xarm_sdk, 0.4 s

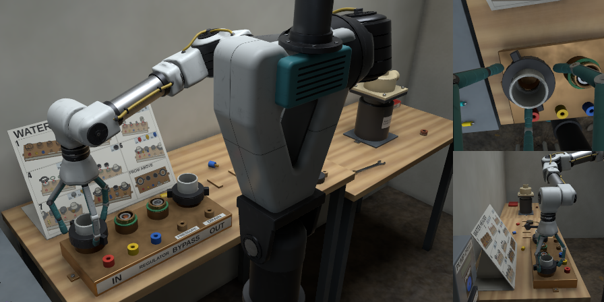R 456 174 90, 0 0 -100, -60 -80 0, 95, tips 0 -54 200, 47 27 200, -47 27 199. Base. Camera -442 513 787, 67 -58 -47, -65 -76 1
arm.set_servo_cartesian([456.0, 173.6, 90.4, -179.8, -0.2, -36.9])
arm.set_gripper_position(462)
arm.move_thumb(0.0, -54.0, 199.8)
arm.move_index(46.6, 27.0, 199.5)
arm.move_middle(-46.6, 26.9, 199.4)
base.move(0.0, 0.0, 0.0)

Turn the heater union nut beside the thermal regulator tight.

arm.set_servo_cartesian([455.7, 173.0, 90.2, -179.8, -0.1, -39.2])
arm.set_gripper_position(413)
arm.move_thumb(0.0, -49.0, 199.8)
arm.move_index(42.6, 24.0, 199.5)
arm.move_middle(-42.6, 23.9, 199.4)
base.move(0.0, 0.1, 0.0)
